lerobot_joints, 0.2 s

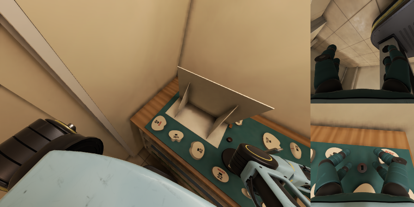R joints 51 -8 88 96 -66 -39 108, 297 -699 945, -12 -78 -62, -99 15 0, 51, tips 19 -34 131, 19 33 131, -19 33 131, -19 -33 131. L joints -7 21 -86 24 -83 20 -59, -78 289 504, -42 -12 -90, 62 -76 -19, 112, tips 19 66 131, 19 -66 131, -19 -66 131, -19 66 131. Torso joints 782. Base. Head 25 53. Camera 119 31 1473, 54 25 -80, 42 -91 0
{"right_j1.pos": 51.3, "right_j2.pos": -8.4, "right_j3.pos": 88.3, "right_j4.pos": 96.3, "right_j5.pos": -65.5, "right_j6.pos": -39.5, "right_j7.pos": 108.0, "right_grip.pos": 45, "right_thumb_x.pos": 18.6, "right_thumb_y.pos": -33.6, "right_thumb_z.pos": 130.7, "right_index_x.pos": 18.6, "right_index_y.pos": 33.2, "right_index_z.pos": 131.0, "right_middle_x.pos": -18.6, "right_middle_y.pos": 33.2, "right_middle_z.pos": 131.0, "right_ring_x.pos": -18.6, "right_ring_y.pos": -33.2, "right_ring_z.pos": 131.0, "left_j1.pos": -6.6, "left_j2.pos": 20.7, "left_j3.pos": -86.0, "left_j4.pos": 24.4, "left_j5.pos": -82.9, "left_j6.pos": 20.2, "left_j7.pos": -58.9, "left_grip.pos": 100, "left_thumb_x.pos": 18.6, "left_thumb_y.pos": 66.1, "left_thumb_z.pos": 131.0, "left_index_x.pos": 18.6, "left_index_y.pos": -66.1, "left_index_z.pos": 131.0, "left_middle_x.pos": -18.6, "left_middle_y.pos": -66.1, "left_middle_z.pos": 131.0, "left_ring_x.pos": -18.6, "left_ring_y.pos": 66.1, "left_ring_z.pos": 131.0, "t1.pos": 781.8, "forward.pos": 0.0, "left.pos": 0.0, "turn_left.pos": 0.0, "pan.pos": 24.8, "tilt.pos": 53.2}

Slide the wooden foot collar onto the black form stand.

{"right_j1.pos": 50.1, "right_j2.pos": -8.5, "right_j3.pos": 89.2, "right_j4.pos": 94.3, "right_j5.pos": -66.1, "right_j6.pos": -37.7, "right_j7.pos": 110.4, "right_grip.pos": 45, "right_thumb_x.pos": 18.6, "right_thumb_y.pos": -33.6, "right_thumb_z.pos": 130.5, "right_index_x.pos": 18.6, "right_index_y.pos": 33.4, "right_index_z.pos": 130.5, "right_middle_x.pos": -18.6, "right_middle_y.pos": 33.4, "right_middle_z.pos": 130.5, "right_ring_x.pos": -18.6, "right_ring_y.pos": -33.4, "right_ring_z.pos": 130.5, "left_j1.pos": -6.6, "left_j2.pos": 20.8, "left_j3.pos": -86.0, "left_j4.pos": 24.4, "left_j5.pos": -83.0, "left_j6.pos": 20.2, "left_j7.pos": -58.7, "left_grip.pos": 100, "left_thumb_x.pos": 18.6, "left_thumb_y.pos": 66.1, "left_thumb_z.pos": 131.1, "left_index_x.pos": 18.6, "left_index_y.pos": -66.2, "left_index_z.pos": 131.0, "left_middle_x.pos": -18.6, "left_middle_y.pos": -66.2, "left_middle_z.pos": 131.0, "left_ring_x.pos": -18.6, "left_ring_y.pos": 66.1, "left_ring_z.pos": 131.0, "t1.pos": 781.7, "forward.pos": -0.1, "left.pos": 0.0, "turn_left.pos": 0.0, "pan.pos": 24.8, "tilt.pos": 53.2}
